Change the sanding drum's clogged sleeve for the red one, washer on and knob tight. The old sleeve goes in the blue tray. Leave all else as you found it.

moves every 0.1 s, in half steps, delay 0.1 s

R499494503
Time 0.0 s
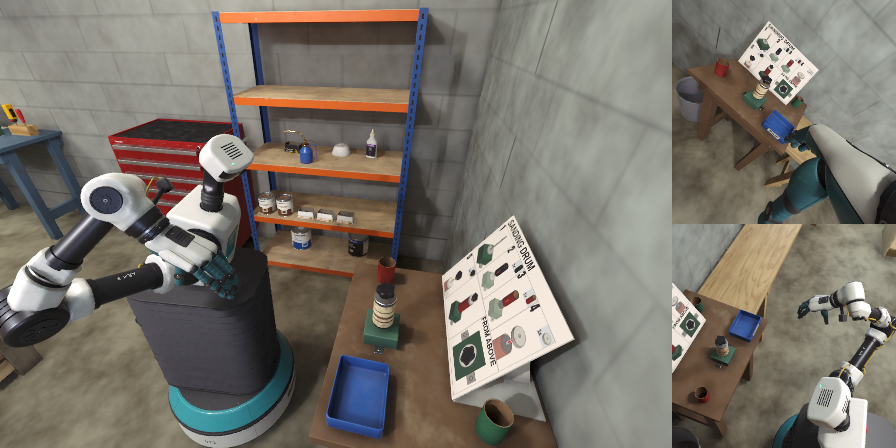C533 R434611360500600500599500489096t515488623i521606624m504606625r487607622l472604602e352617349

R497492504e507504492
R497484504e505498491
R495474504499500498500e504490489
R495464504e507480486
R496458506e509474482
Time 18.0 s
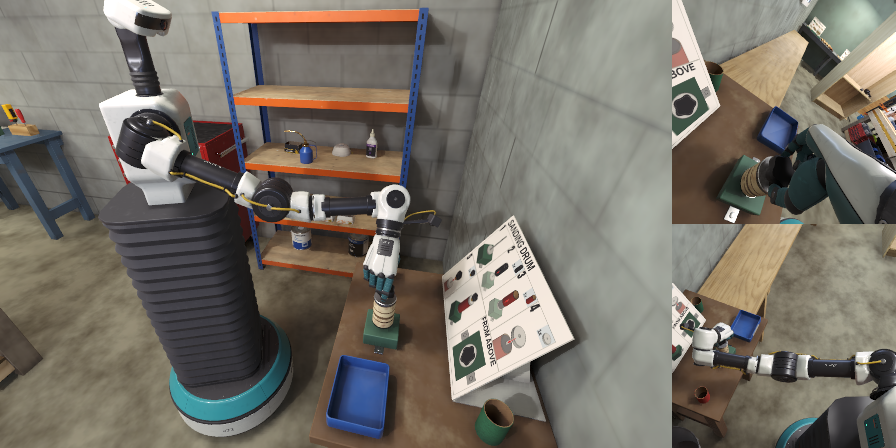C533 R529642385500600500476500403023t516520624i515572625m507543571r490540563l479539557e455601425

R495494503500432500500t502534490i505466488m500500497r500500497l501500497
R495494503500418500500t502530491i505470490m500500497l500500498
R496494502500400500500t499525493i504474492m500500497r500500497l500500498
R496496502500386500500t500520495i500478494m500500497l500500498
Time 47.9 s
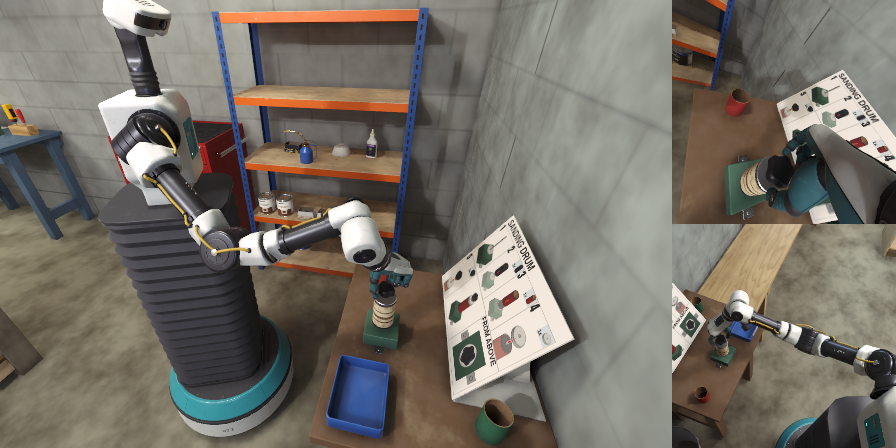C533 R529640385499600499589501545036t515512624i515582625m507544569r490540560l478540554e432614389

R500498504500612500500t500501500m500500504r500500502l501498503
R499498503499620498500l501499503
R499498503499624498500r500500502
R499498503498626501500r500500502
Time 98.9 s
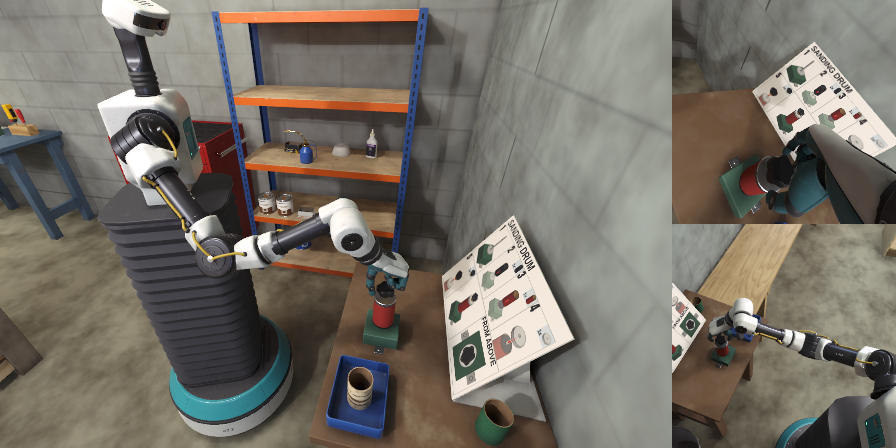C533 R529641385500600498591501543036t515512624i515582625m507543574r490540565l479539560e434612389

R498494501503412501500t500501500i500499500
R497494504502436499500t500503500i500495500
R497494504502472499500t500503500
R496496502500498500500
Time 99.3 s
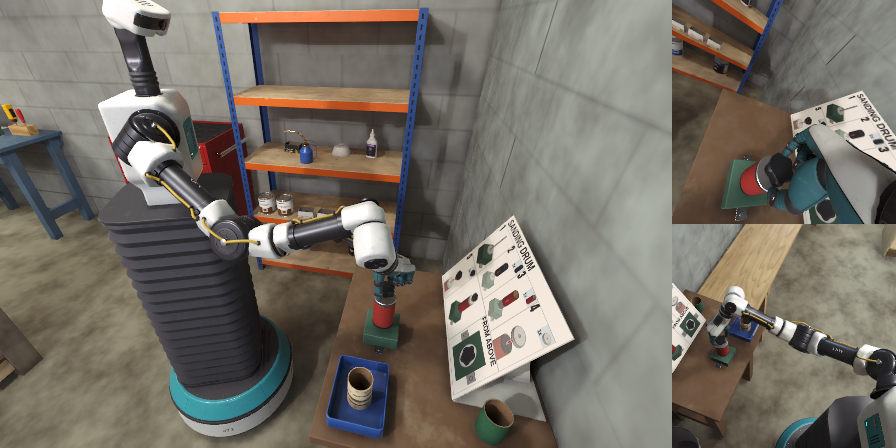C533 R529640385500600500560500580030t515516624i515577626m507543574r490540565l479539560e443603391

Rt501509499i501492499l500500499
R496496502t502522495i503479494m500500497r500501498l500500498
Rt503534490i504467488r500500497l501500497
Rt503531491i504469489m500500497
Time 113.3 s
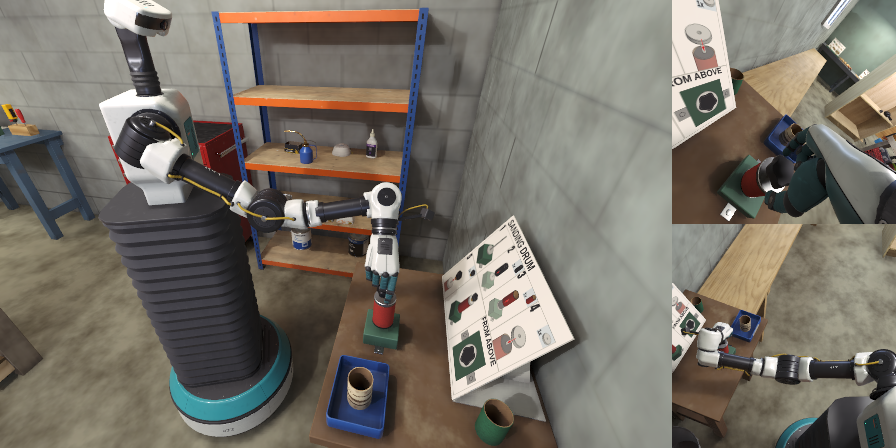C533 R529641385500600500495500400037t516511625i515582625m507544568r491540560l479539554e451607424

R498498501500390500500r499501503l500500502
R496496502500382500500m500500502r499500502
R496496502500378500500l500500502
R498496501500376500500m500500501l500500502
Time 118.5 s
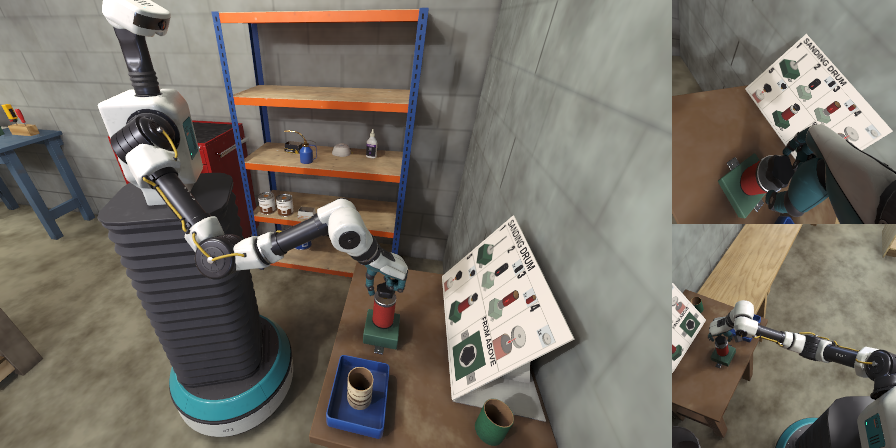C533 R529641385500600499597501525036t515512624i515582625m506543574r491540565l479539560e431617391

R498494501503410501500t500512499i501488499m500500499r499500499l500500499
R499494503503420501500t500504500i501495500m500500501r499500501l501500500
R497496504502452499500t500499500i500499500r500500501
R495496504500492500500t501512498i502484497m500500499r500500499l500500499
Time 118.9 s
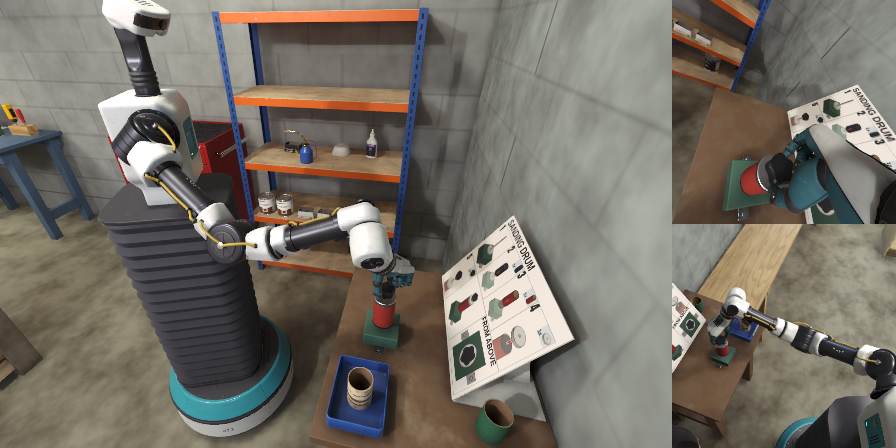C533 R529641385499600500559500581026t515518624i515575625m506543574r490540565l479539559e444602392

R496496500498540501500t502530492i503470491m500500497r500500497l500500497
R496494500500572500500t504539486i506463485
R496494500499590498500t504533489i505468488m500500497r500500497l501500497
R496494502499598498500t503531490i505469489m500500497r500500497
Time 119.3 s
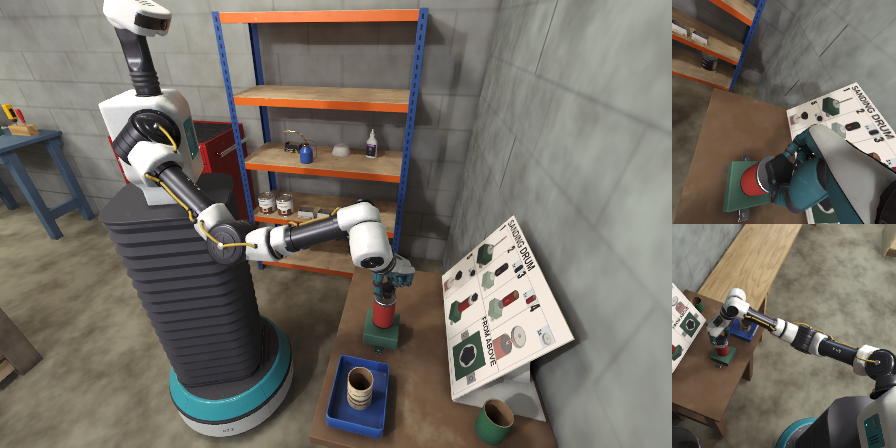C533 R529641385499600500580501560022t515521624i514572625m506543572r490540563l479539557e435611389

R497494504500606500500t503525493i504473492m500500497l501501498
R496496506500614500500t505522495i500476493m500500497r500500497l500501498
R499496503500620500500t503518496i504480495m500500497l500500498
R499496503498624501500t502514498i502484497m500500497r500501497l500500498
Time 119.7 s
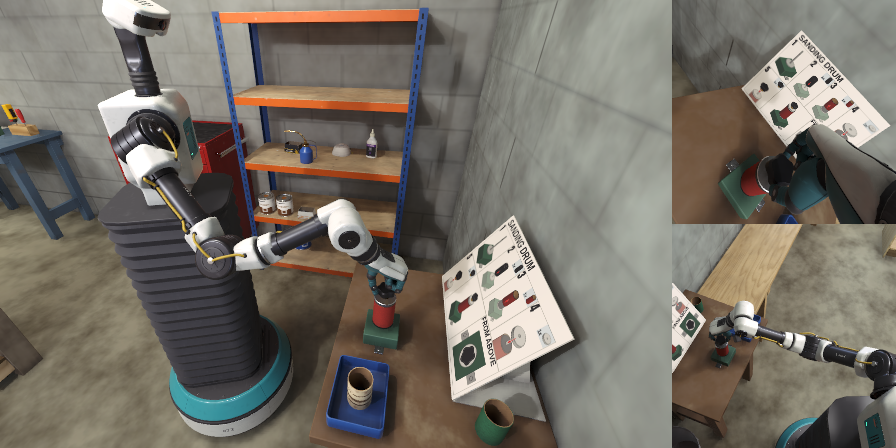C533 R529641385500600501600501492022t514521624i515572625m506543568r490540560l479540554e431621397

R499496503498624501500t502512498i501487498m500500497l500501498
R497496504498626501500t502512498i500488498m500500497r500501498l500501498
R497496504498624501500t503512498i501489498m500501498r500501499
R499496503498618501500t503511498i501490498r500501499l500501499
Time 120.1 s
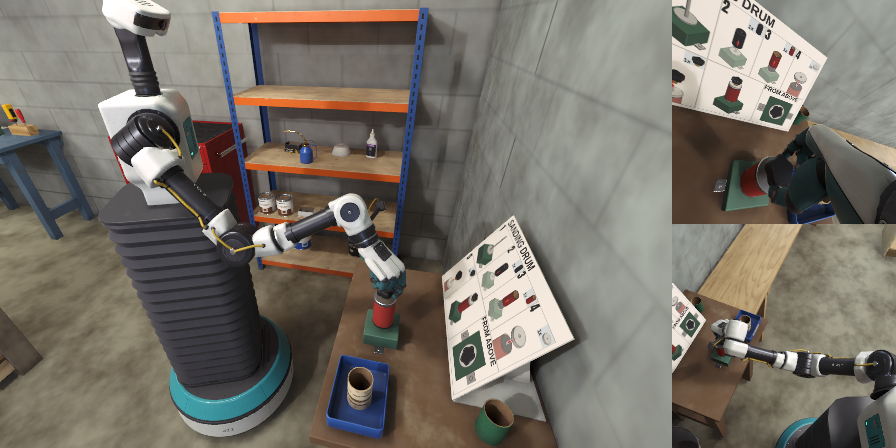C533 R529641385500600501569501428024t514519624i515572625m506543564r490541557l478541552e437622412

R499496503497612504500t502510498i501491498m500501499
R499496503499596503500t501505499i500496499
R499494503499582503500t501500500i500501500m500499500r500499500l500499500
R499494503498568501500t501498500i500503500m500499501
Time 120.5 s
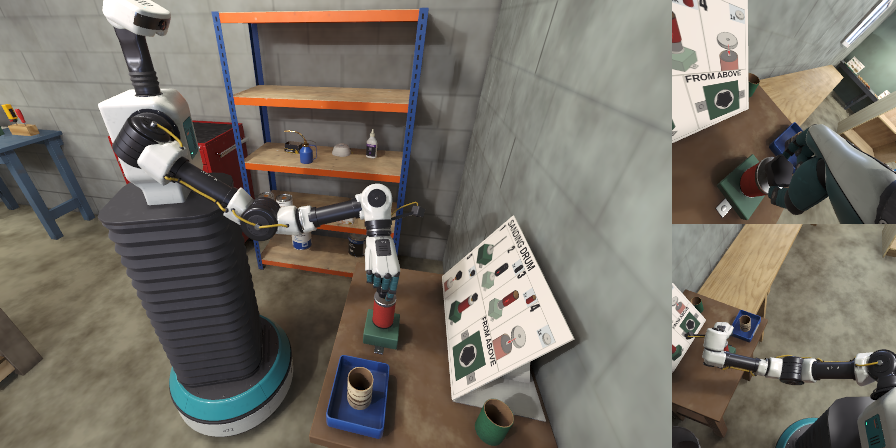C533 R529641385500600501494501400025t513518624i515572625m506545563r490542556l478542551e453605424

R499494503498534501500t501496500i500505500
R497496504500486500500t502493500i500510500m500500504r500500503l501499503
R495496503501450502500t502493500i500507500m500500506r500499503
R492496502500438500500t501497500m500499507r500500507l501498504
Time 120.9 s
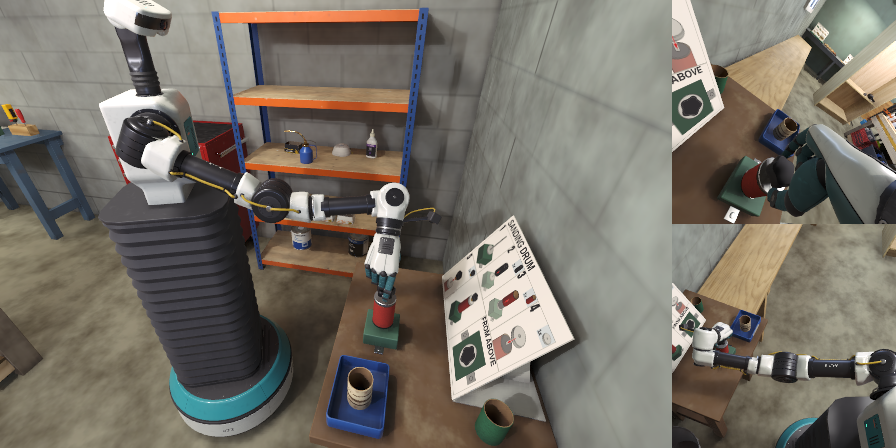C533 R529641385500600500482500402034t514512624i515580625m506543566r490541558l478540553e453605424

R496494502500422500500t500501500m500500506r500500505l500499505
R496498502500402500500m500500504
R498498501500386500500m500501503r500500502
R496498502500380500500r500500502l501500502
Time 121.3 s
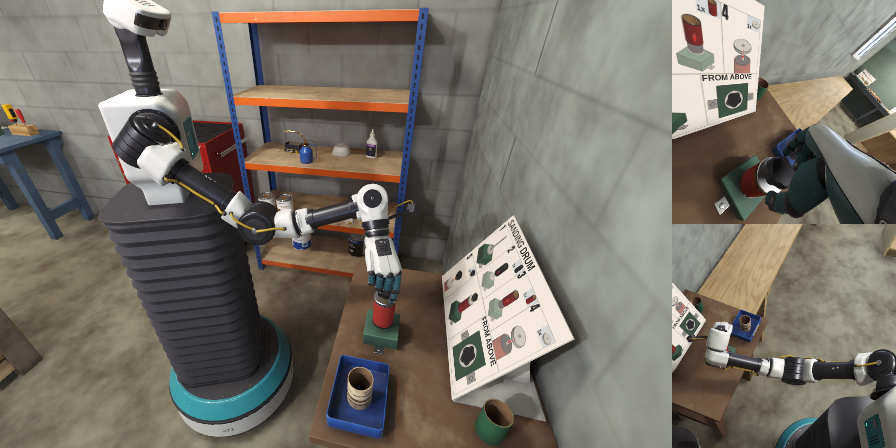C533 R529641385500600500539500408036t515511624i515582625m506543573r490540564l478539558e441619417

R498494501500378500500
R499494503502376499500
R499496503502376499500
R497496504502380499500
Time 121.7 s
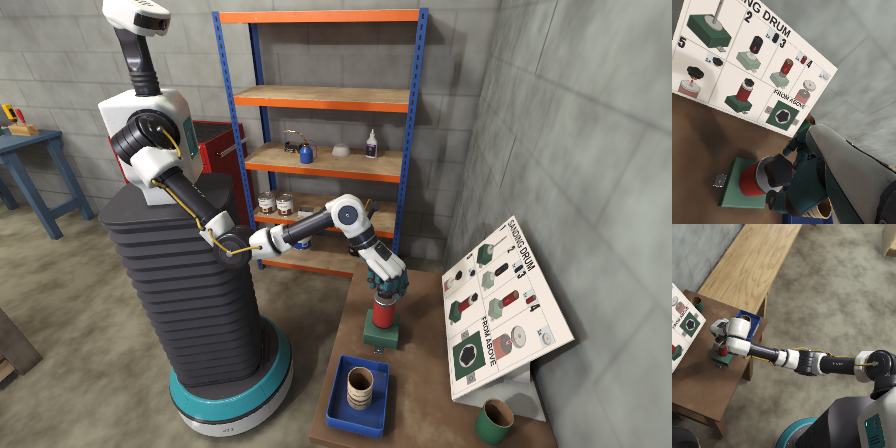C533 R529641385499600499594500466036t515512624i515582625m506544574r491540565l479539559e431622400

R498496501502386499500
R498494501503390501500
R498494501504396500500t500507500i500493500
R499494503504406500500t501504500i501495500
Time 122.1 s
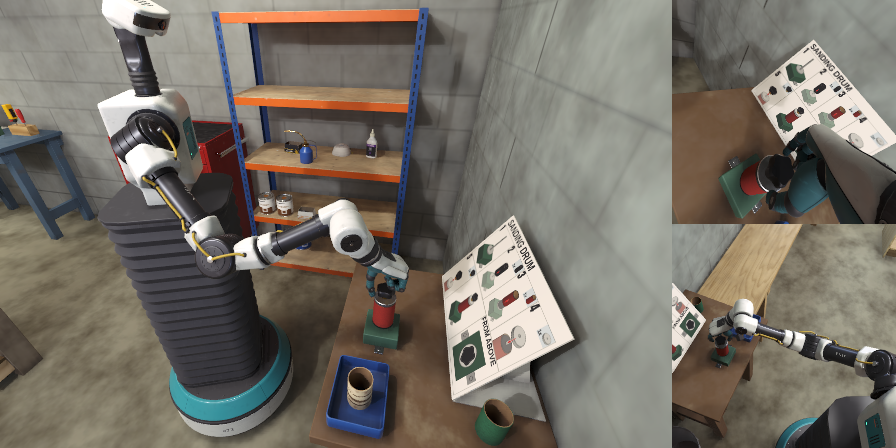C533 R529642385499600498594501533036t515512624i515582625m506544574r491540565l479539559e432615390

R498496501502412499500t501518498i502482498m500500498r499500498l500500498
R497494504502432499500t500504500i500495500m500500501r500500501l499500500
R497494504502468499500t500498500i500501500m500500501r500500501l500500501
R495494503500498500500t500512498i501487498m500500499r500501500l500501500
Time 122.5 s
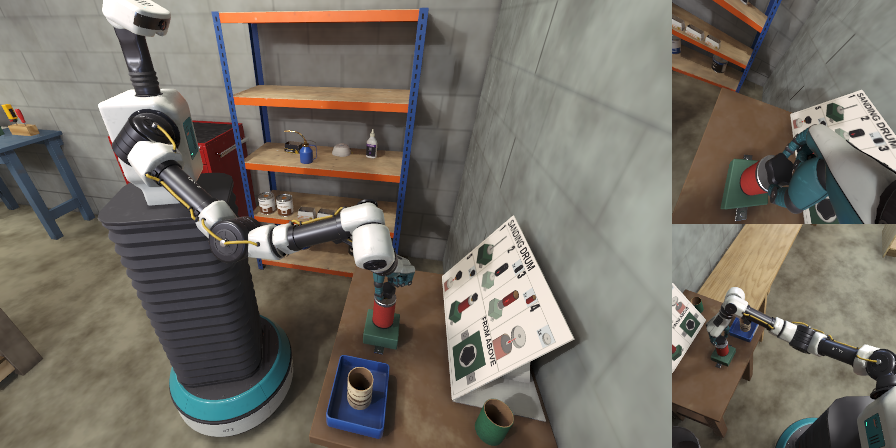C533 R529641385500600500558500582025t516519624i515574625m506544574r490540565l478539559e444602392

Rt502528493i504473492m500500497r500500497l501500497
Rt503536488i505465487l501500497
R496496502t504531490i505468488m500500497r500500497l501500497
Rt503529491i504469490m500500497r500500497l501500498
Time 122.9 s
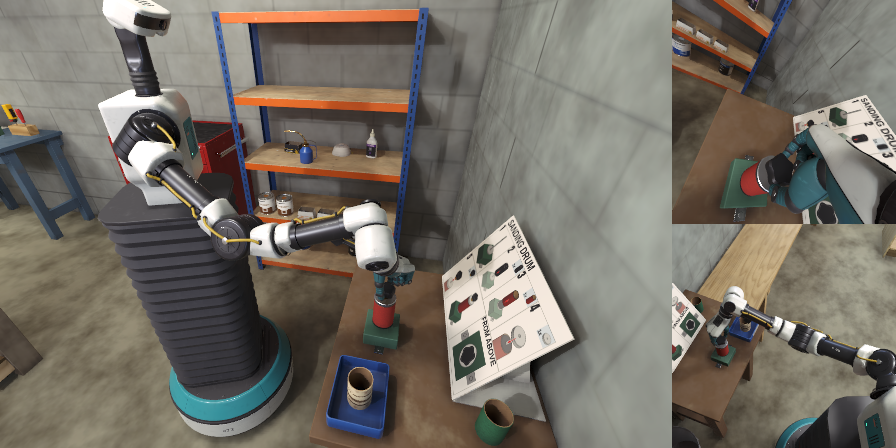C533 R529641385500600500559500581022t514521624i515573625m506544571r490540563l479539557e443603391

Rt503526493i503472492m500500497l500500498
Rt504523494i501475493m500500497r500500497l500500498
R495496503500500500500t504519496i503479495m500500497l500500498
R495496504t503515497i503484496m500500497r500501497l500501498
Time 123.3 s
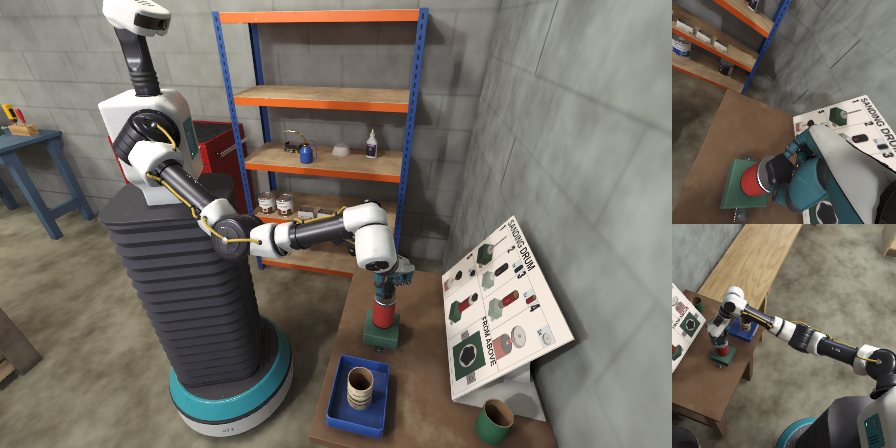C533 R529641385500600500559500581022t514521624i514573625m506544568r490540560l479539555e443603391

Rt503512498i502487498m500500497l500501498
Rt503510498i502488498m500500497r499501498
Rt503511498m500501498r499501498l500501499
Rt503513498i502486497l500501499
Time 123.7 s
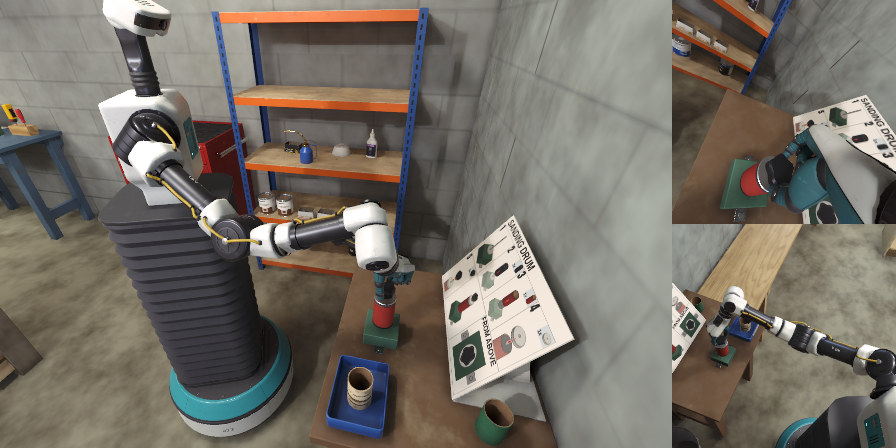C533 R529641385500600500559500581023t514520624i515573625m506544564r490541557l479540552e443604391

R493496503500504500500t503515497i502484496m500501499r500501499
R495496503500532500500t503516497i502483496r500501499l500501499
R495496503500566500500i502483496
R493496503500592500500t504517496i502483496
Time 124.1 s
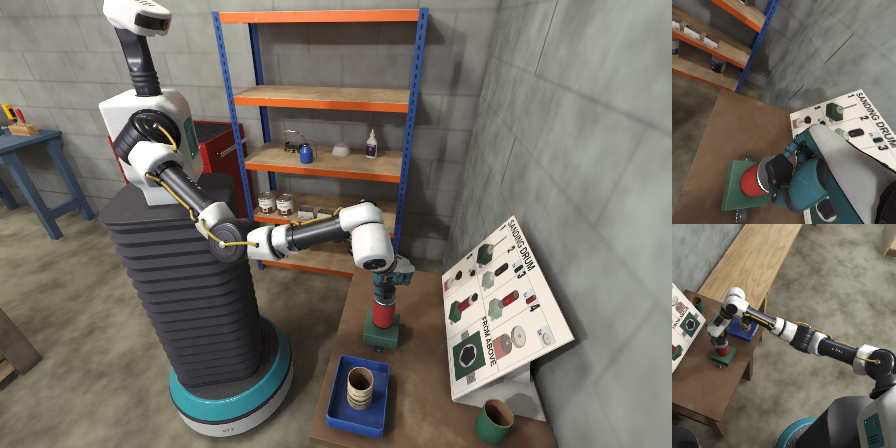C533 R529641385500600500574501567024t514520624i515573625m506545563r490543556l478542551e438609389

R493496503500602500500r500501500
R495496504500608500500t504516497
R495496504500614500500t504516497i503481496
R497496504500622500500t504517496i503479495
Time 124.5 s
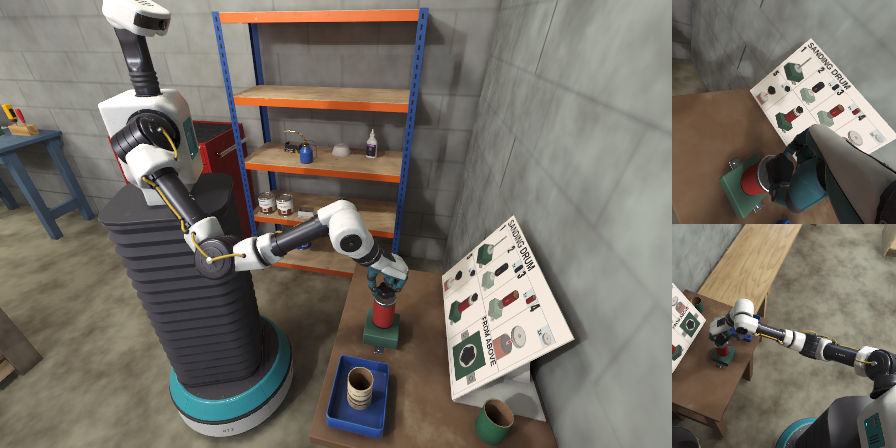C533 R529641385499600500600501503023t515521624i514574625m506545563r490543556l478542551e430619393

R497496504499624498500i503480496
R498496505497626499500
R498496505498626501500t502517497
R498496505498626501500
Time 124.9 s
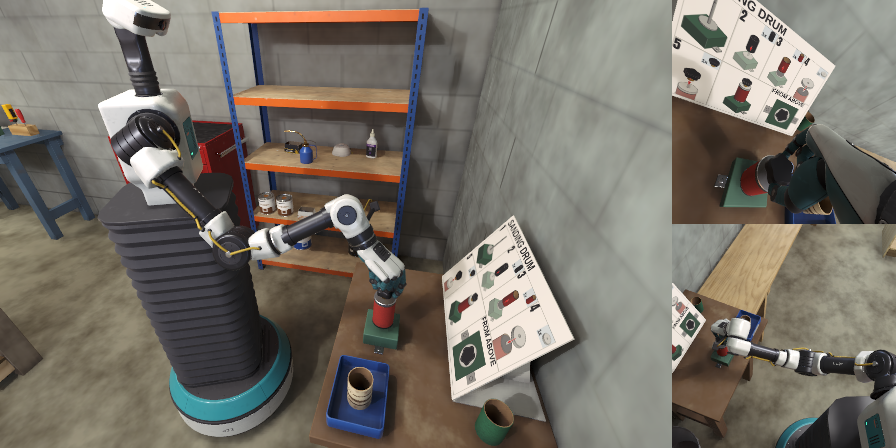C533 R528641385500600501570501428023t516521624i515573625m506545563r490543556l478542551e437622412

R497496504498620501500t502516497i502482496
R497496504498614501500t502514497i501485497
R497496504498600501500t501506499i501493499
R499496503498582501500t500499500i500501500
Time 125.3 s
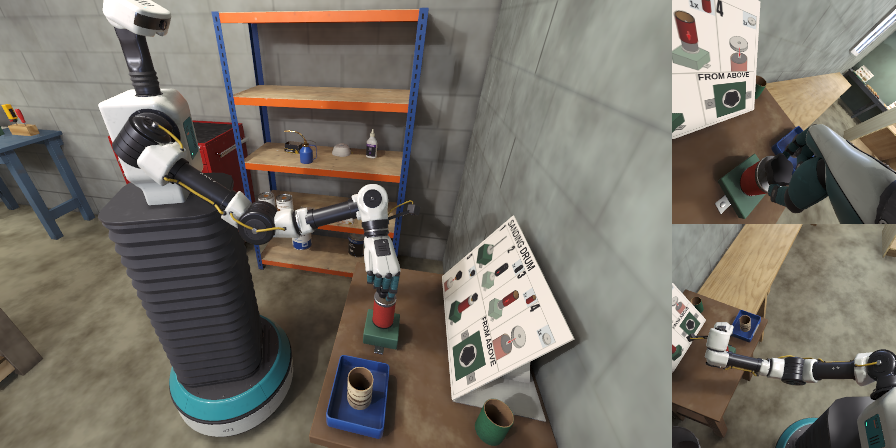C533 R528641386500600500501500400024t515520624i515573625m506545563r490543556l478542551e450610423

R499496503498568501500t500498500i500503500
R496496502500530500500t501496500i500505500
R496496502500482500500t501492500i500509500m500499504r500499502l500499501
R494496501500446500500i500506500m500498507r500498506l501498505
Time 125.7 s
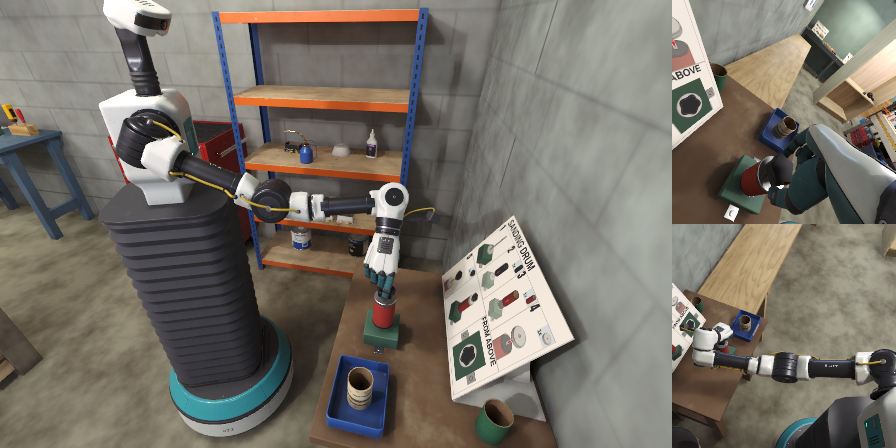C533 R529641386500600500475500403029t515517624i515577626m506545563r490543556l478542551e456599426

R496494502500432500500t500496500m500499508r500499504l500498504
R496494502500414500500m500500506r500498506l501498504
R498496501500396500500m500500505r500499505l500499504
R496496502500384500500m500500503
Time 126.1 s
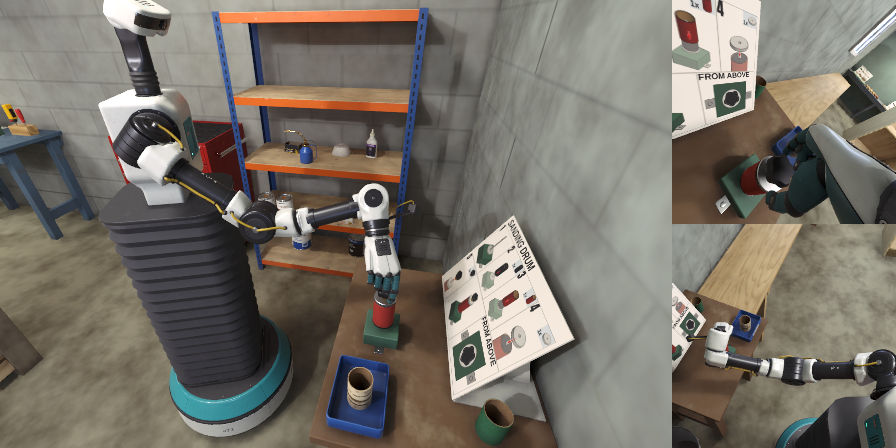C533 R528641386499600500535501406036t515511624i515582626m506543572r490540563l478539556e444617420

R498496501499378498500m500500502
R498496501501378497500r500500501l501500502
R498496501502376499500
R496496502502378499500
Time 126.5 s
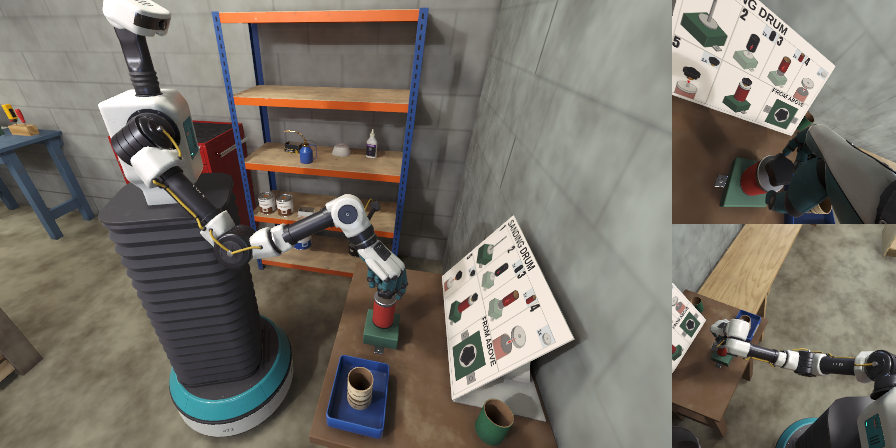C533 R528641386499600500588500453036t515511624i515582626m506543574r490540565l479539559e434623408

R497496504502380499500
R499496503502388499500
R500494500502392499500
R498494501503400501500t500511500i500489500
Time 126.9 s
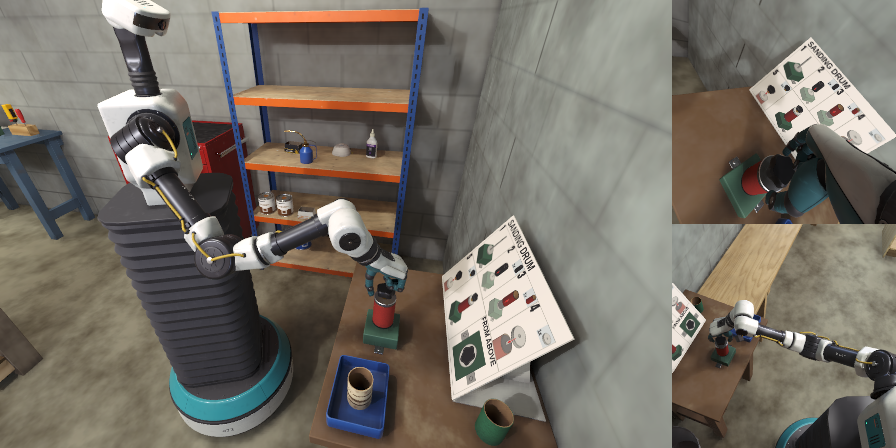C533 R528642386499600499593501538036t515511624i515582626m506543574r490540566l479539560e432615390

R498494501503406501500t501508499i501492499
R498494501503412501500t500502500i500497500
R497494504502442499500t500501500i501496500
R495494504502482499500t501517497i502480496m500500498r500500498l500500498
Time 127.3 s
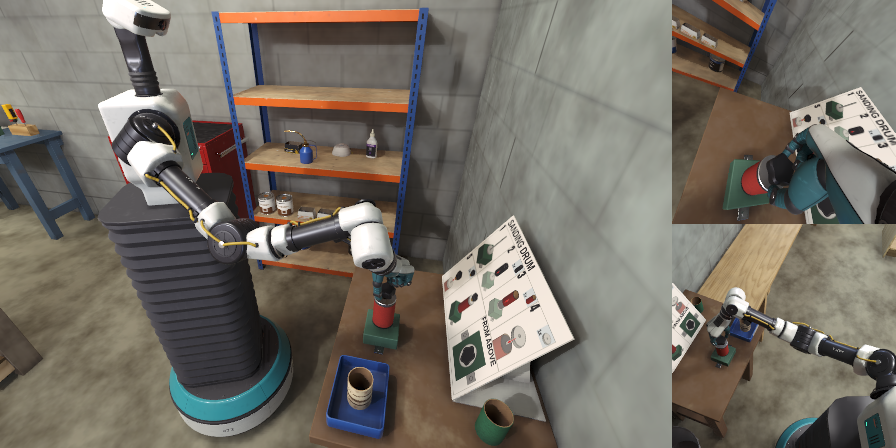C533 R529641386500600500558500581028t515517624i515576625m506543574r490540566l479539560e443603391

R494498501500532500500t502533491i504466489m500500497r500500497l500500497
R493496499500568500500t504538487i505463485m500500497l501500497
R496496500500590500500t504533490i505467488m500500497r500500497l501501497
R496496500500602500500t504530491i505468489m500500497r500500497
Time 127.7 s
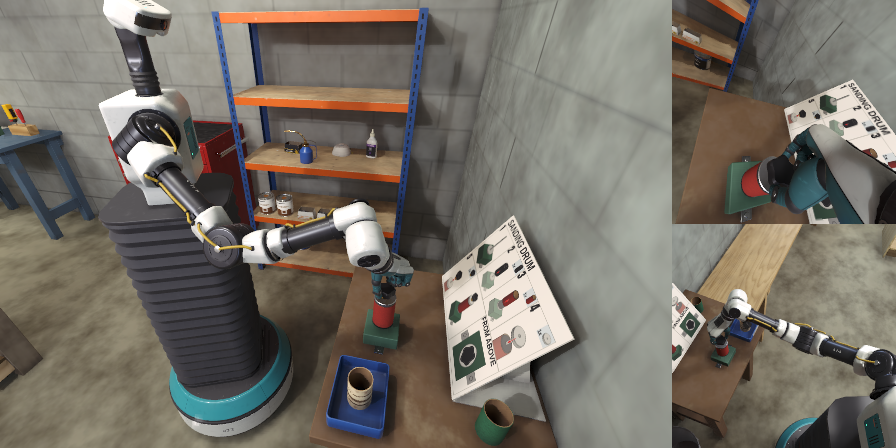C533 R529641386499600500583500556022t514521624i515573625m506543571r490540563l479539556e435611388

R496496502500606500500t504525494i503472492m500500497l500500498
R496496502497614499500t503521495i504477494m500500497r500500497l500500498
R496496502497622499500t503516497i504480496m500500497l500500498
R496496502498626501500t502512498i503484497m500500497r500501497l500501498
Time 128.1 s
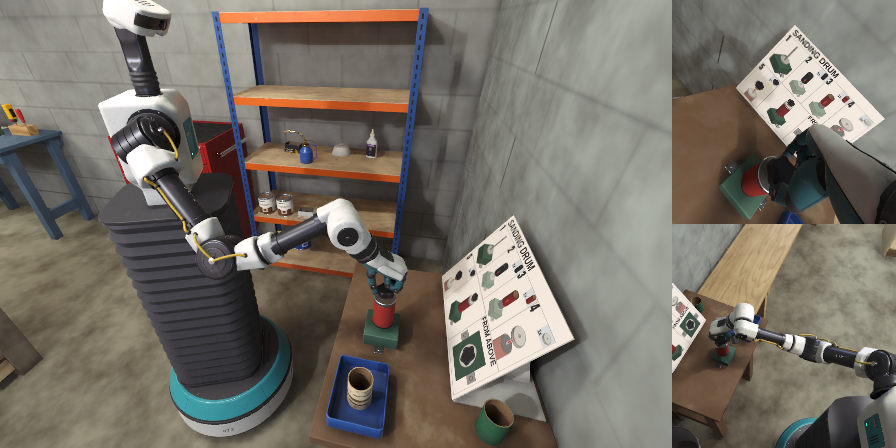C533 R529641386500600500599500485023t515521624i515574625m507544567r490540559l479540553e430621397

R496496502498626501500t502510498i502485497m500500497l500501498
R495498503498626501500t501510498i501486497
R495498503498626501500t501512498i501484497m500501498r499501499l500501499
R495496503498620501500t501515497i502481496
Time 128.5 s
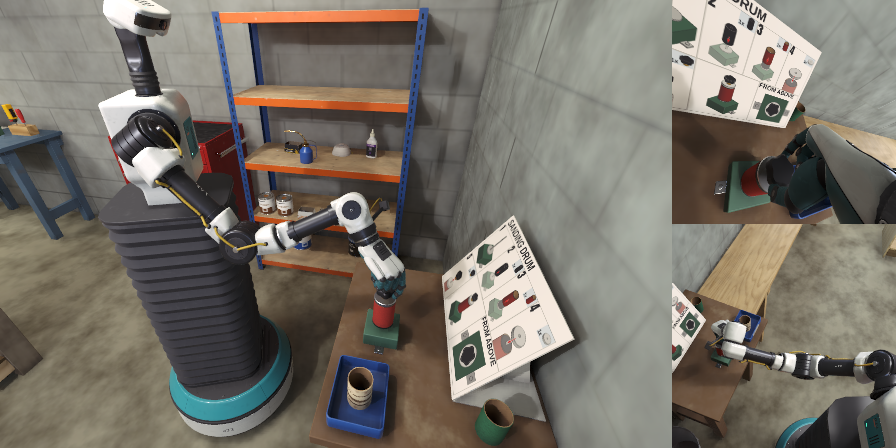C533 R529641386500600501555501416024t516520624i516574626m507544564r490541557l479541552e439620415

R496496502498614501500t501517496i502480495m500501499
R495496504498600501500t500508499i500490499
R495496504499584503500t501500500i500501500m500499501r501500500
R497496504499570503500t501498500i500503500
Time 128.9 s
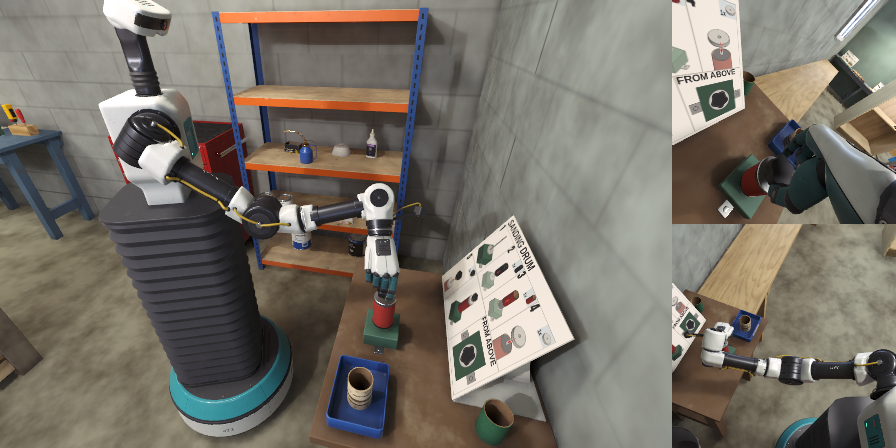C533 R529642386500600501489501401025t514519624i515574626m507545563r490542557l478541551e452606424

R496496502498536501500t501496500i500505500
R496494502500486500500t501493500i500508500m500500503r500499502l500499501
R496496502500448500500t501493500m500500506l501497503
R496494502500432500500t500496500i500503500m500500506r499499506l500498505
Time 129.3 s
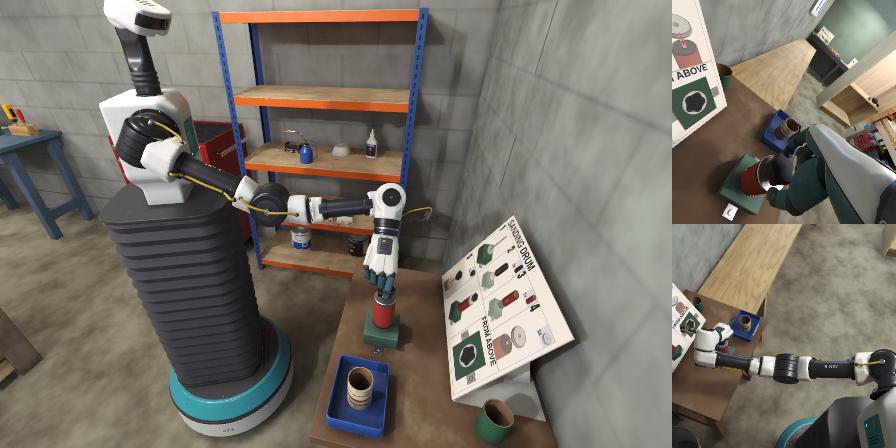C533 R528642386500600500483500402033t515514624i516580626m507544565r491541558l478541552e455602425

R496496502500414500500m500500506r499499504l500499503
R498496501500398500500m500500505l500500502
R498496501499386498500r500500502l501500502
R498496501499382498500
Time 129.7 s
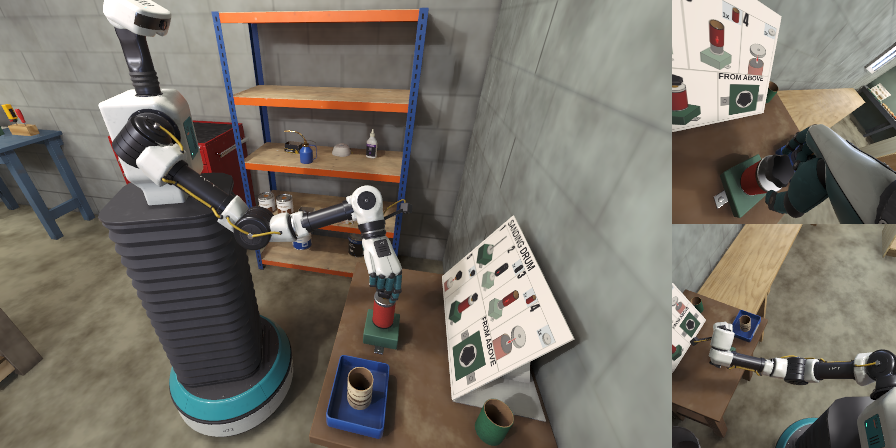C533 R529641386499600500551500414036t515511624i516582626m507543573r490540563l478539556e441620417

R496496502500380500500r500500502
R496496502502380499500r500500502l500500502
R498496501502378499500r500500502
R498496501502380499500t500505500i500496500l500500502
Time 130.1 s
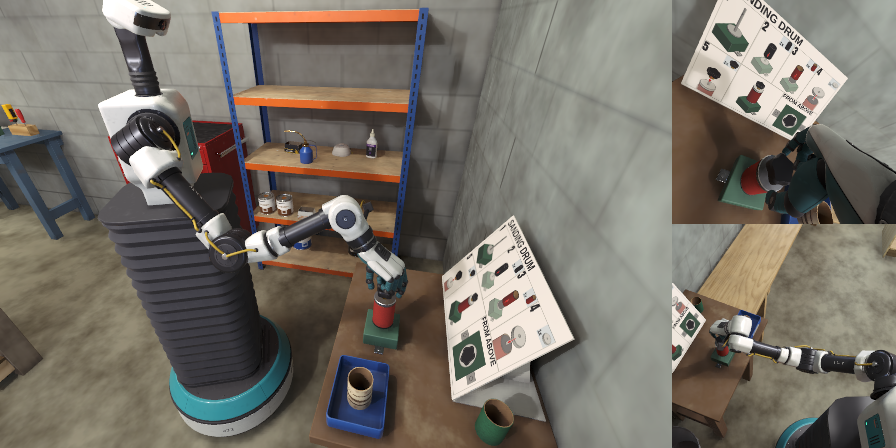C533 R528642386499600499597501478036t515511624i516582626m507543574r490540565l479539559e431622399

R499494503502394499500i500495500
R499494503504416498500t500505500
R499494503504454498500t500504500i500494500
R498494501502486499500t500504500i500494500
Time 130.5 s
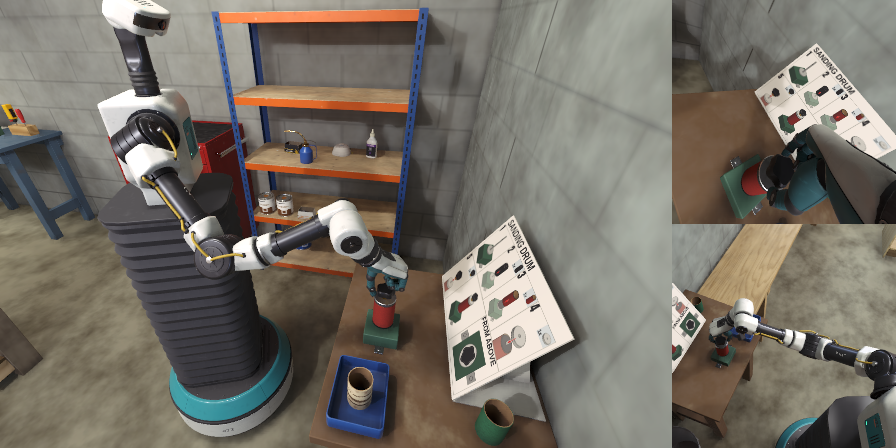C533 R529641386500600499594500535028t515517624i516576626m507543574r490540566l479539560e431616389

Ri500494500
Rt500504500i500499499
Rt500505499i500492498
Rt501521496i502477494m500500498r500500498l500501498
Rt503534489i505463487m500500497r500500497l501500497
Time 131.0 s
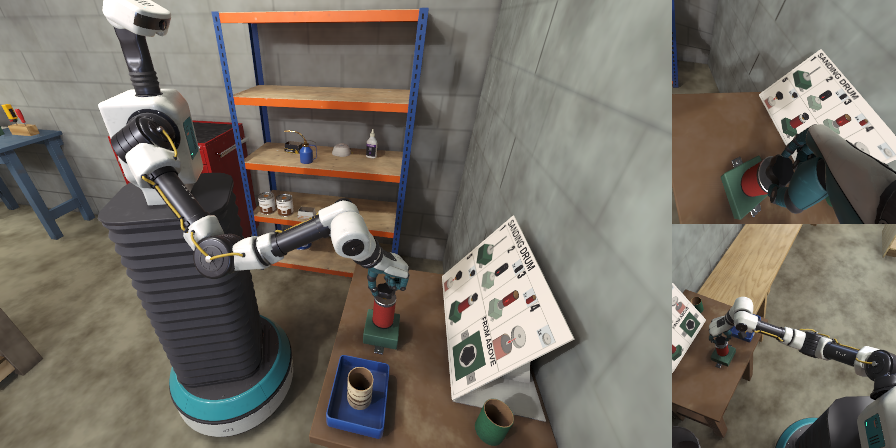C533 R529641386500600500594500534023t515521624i515573625m507543573r490540565l479539559e431616389

R496496502500514500500t504538486i506459483m500500497l501500497
R496496500500540500500t504539485i507459483m500500497r500500497l501501497
R496496500500562500500m500500497r500500497l501500497
R497496499500572500500m500500497l500500498
R497496499498574501500i506459482m500500497r500500497l500500498
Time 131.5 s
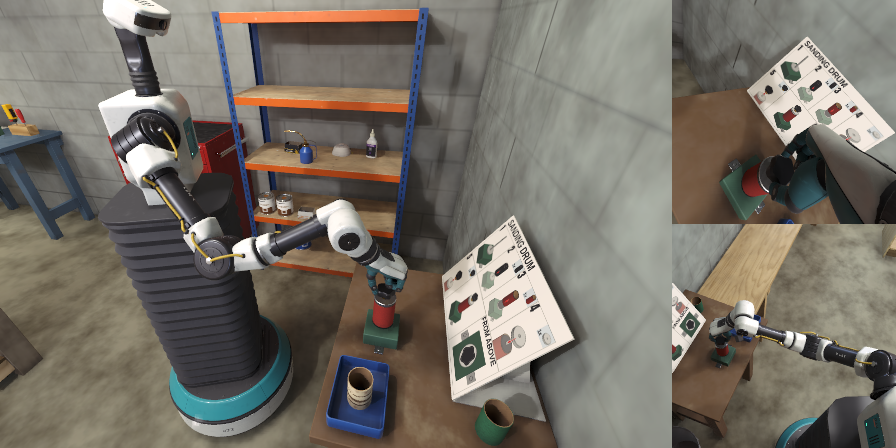C533 R529641386500600500600500506021t515522624i515573625m507544569r490540561l479540555e429620394

R497496499498574501500
R497496499498576501500m500500497r500501497l500501498
R496496500498576501500
R495496498498576501500
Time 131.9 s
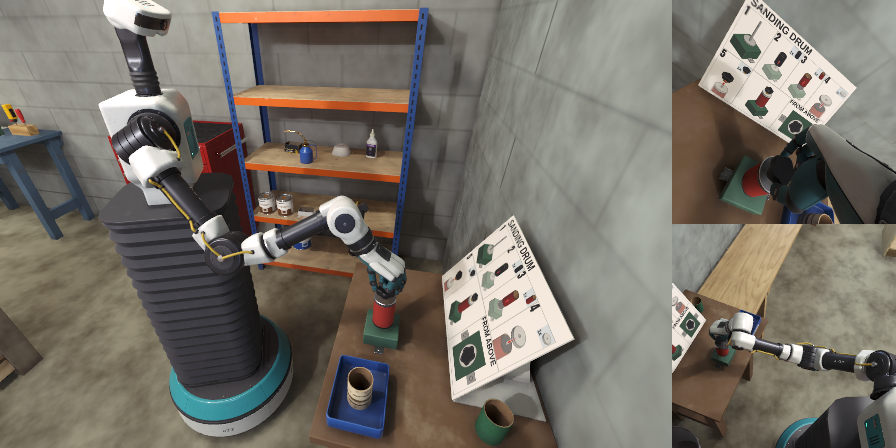C533 R529641386500600501591500458021t512522624i517573625m507544565r490540558l479540553e433623405

R495496498498576501500t509538485m500501498r500501499l500501499
R494496496499576503500
R492496497499576503500t512538485r500501499l500501499
R492496497499568503500t514538485m500501499r499501499
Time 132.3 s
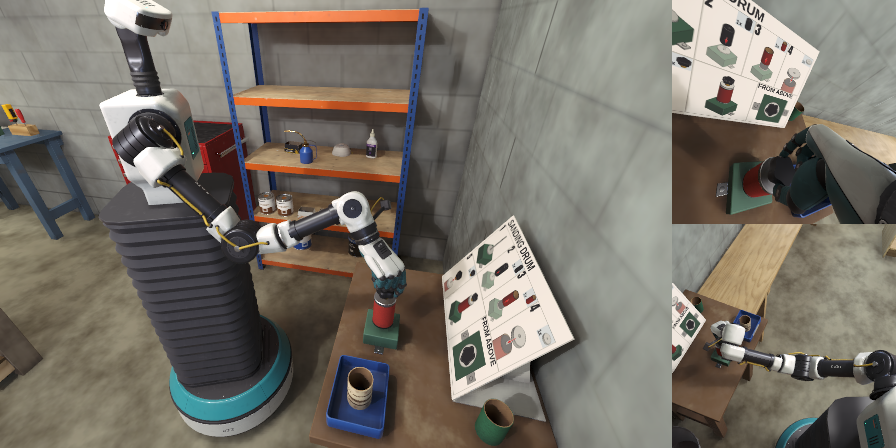C533 R529642386501600501560500420020t508523623i519572625m507545563r490541557l478541552e440620416

R490496498499552503500
R488496499499536503500t517538485i502460483r500501499
R488496497499530503500
R488496497499530503500t519538485i502460483
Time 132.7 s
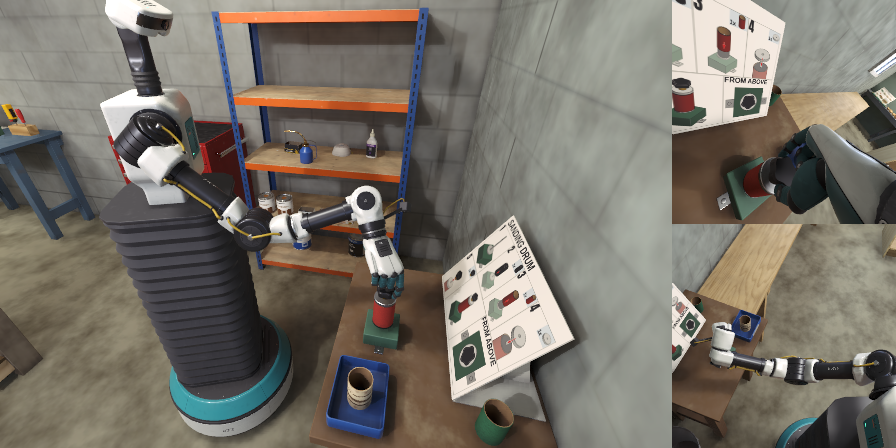C533 R530641386501600500533500405020t507523623i520572625m507545563r490542556l478542551e444617420

R488496499499530503500
R488496499499524503500t520538484
R495494503500494500500
hold
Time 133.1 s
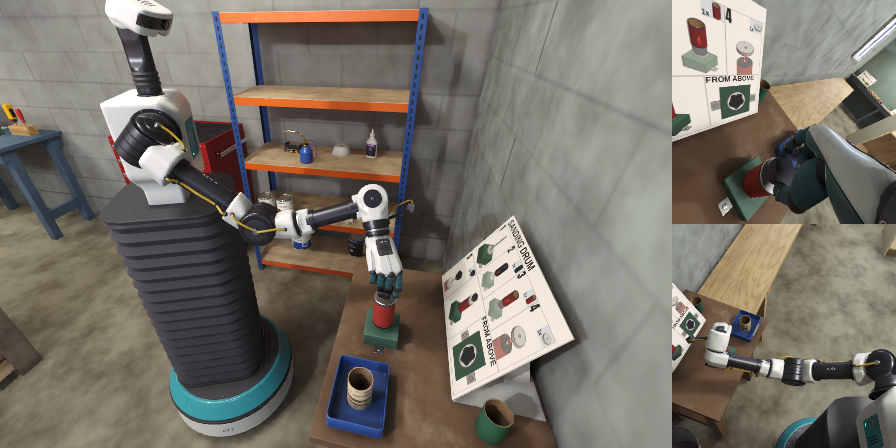C533 R530641386501600499519499402020t509523624i519572625m507545563r490543556l478542551e446615422

Rt519538484
hold
hold
R496496502500500500500
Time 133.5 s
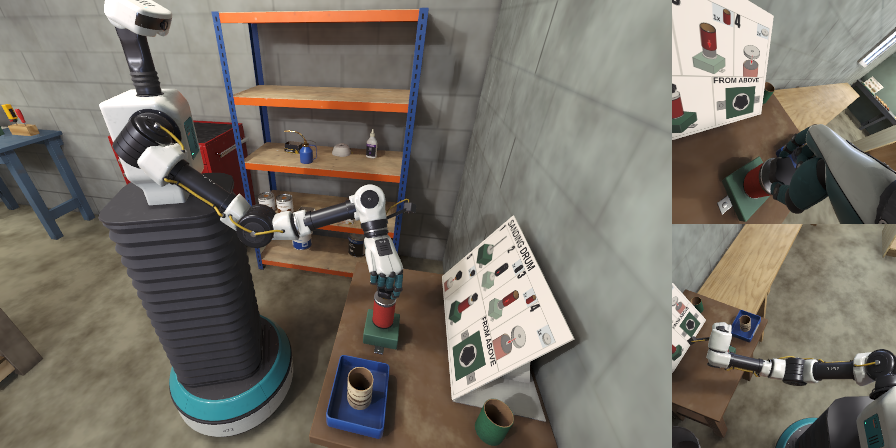C533 R530641386502600500527499404020t513523624i518572625m507545563r490543556l478542551e445616421

Rt517538484i504460483
hold
hold
Ri505461484
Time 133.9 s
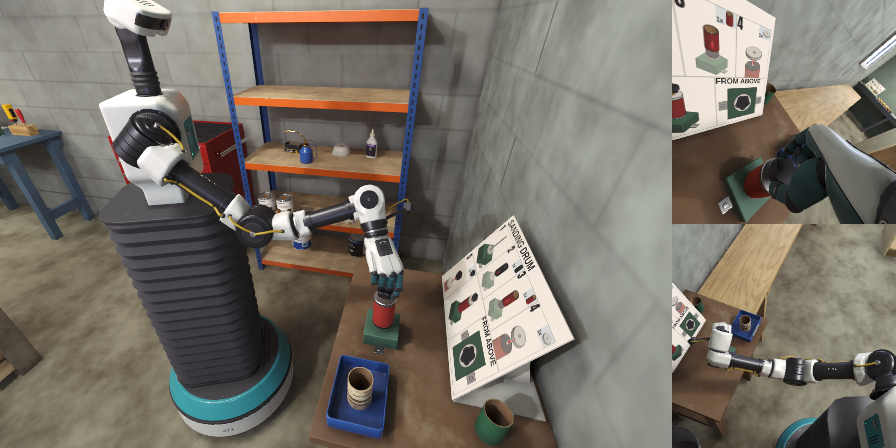C533 R530641386502600500528499404020t516523624i517572625m507545563r490543556l478542551e445616421

R496496502500500500500
Rt508536484i506462484
hold
hold
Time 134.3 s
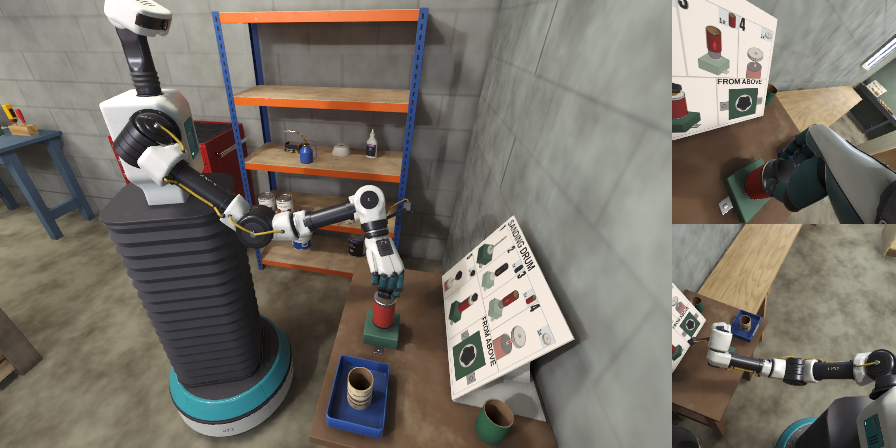C533 R531642386502600500530499405019t521524624i515571625m507545563r490543556l478542551e445616421

Rt506535486i506464486
R490494502t503517495i502482495
R487494502501506502500t501500500i501500500
R489494501501504502500t501497500i500502500
R489490501499500503500t500496500i499503500
